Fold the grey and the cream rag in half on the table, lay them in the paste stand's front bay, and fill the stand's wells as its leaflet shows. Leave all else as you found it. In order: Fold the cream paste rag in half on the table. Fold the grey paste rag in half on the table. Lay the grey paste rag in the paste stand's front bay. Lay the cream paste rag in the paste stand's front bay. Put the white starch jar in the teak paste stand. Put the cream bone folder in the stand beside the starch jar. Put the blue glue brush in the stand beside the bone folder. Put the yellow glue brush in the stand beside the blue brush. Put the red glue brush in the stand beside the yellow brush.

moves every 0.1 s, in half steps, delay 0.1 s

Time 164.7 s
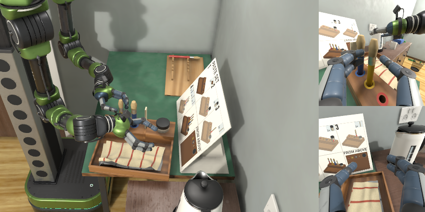C542 R501707436593531483482500402069t500456645i512542647m488543646e395724490 L468717486566500425425500434035t500527646i512474647m488474647e391723607

L471490538t500496500i500504500m500504500
L472490563501498504500t500494499i500505499m500505499
L490492580504494509500t500497500i500503500m500504500
L521496597508490517500t500493498i500506499m500506499
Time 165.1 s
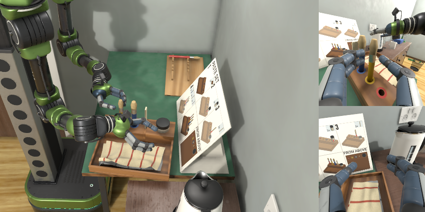C542 R501707436593532483482500402069t500456645i512542647m488543646e395724490 L465716490566500425425499434030t500524645i512477647m488476647e388722611

L546500609512486524500t500501500i500500501m500501500
L568502614513482529500i500499500
L578504615514480531500t500503501i500498500m500498500
L583504612516478532500i500499500
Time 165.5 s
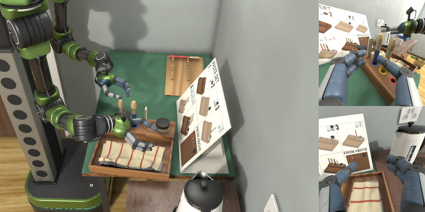C542 R501707436593531483482500402069t500456645i512542647m488543646e395724490 L471716507570512430430494429025t500522645i512479647m488479646e379720614

L587504612516478532500
L590504610518478532500
L591506611518478532500
L593506611518478532500
